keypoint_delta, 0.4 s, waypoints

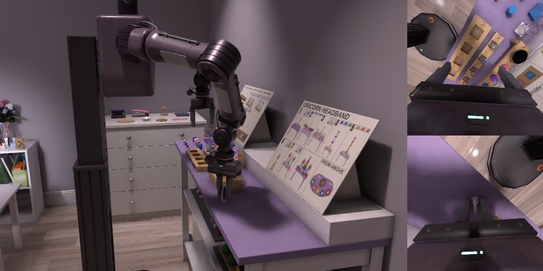R 69 480 1153, -1 100 0, -84 -1 55, 22. L -7 331 1674, 0 100 0, 75 0 66, 110. Base. Camera 514, 0 23 97, 100 1 0

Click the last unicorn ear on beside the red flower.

R499506500501500500501500500 L500500500500500500500500500 B500500500
